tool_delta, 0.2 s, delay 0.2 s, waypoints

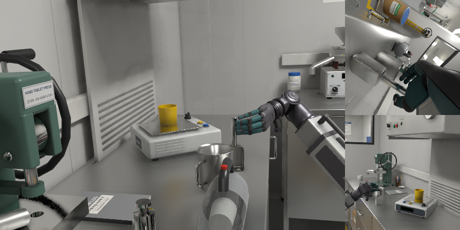R 194 319 1157, -99 17 1, -1 4 -100, 37, tips 15 21 122, 21 73 123, 4 74 123, -13 74 120, -27 75 108. Camera 1315, -1 22 98, 100 6 0

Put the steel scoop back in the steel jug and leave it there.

R499500506500500500493t500503500i500495500m501497500r500495500l500496500
